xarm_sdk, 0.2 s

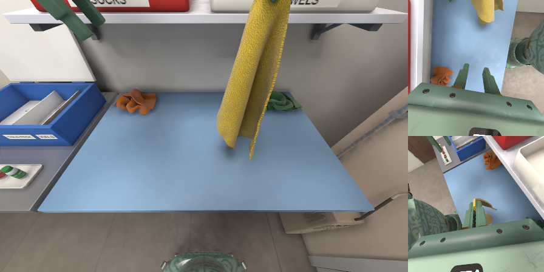R 483 -100 1217, 17 65 -74, 97 -26 0, 3. L 471 177 1182, 15 -35 -93, -98 9 -19, 32. Base. Head 0 50. Camera 206 0 1229, 64 0 -77, 0 -100 0
right.set_servo_cartesian([482.6, -99.9, 1217.3, -179.7, -42.0, 74.9])
right.set_gripper_position(23)
left.set_servo_cartesian([470.8, 176.6, 1182.2, -168.3, -19.1, -98.9])
left.set_gripper_position(249)
base.move(0.0, 0.0, 0.0)
head.move(0.0, 50.0)

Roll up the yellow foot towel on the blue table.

right.set_servo_cartesian([482.5, -99.9, 1217.4, -179.8, -42.0, 75.0])
right.set_gripper_position(0)
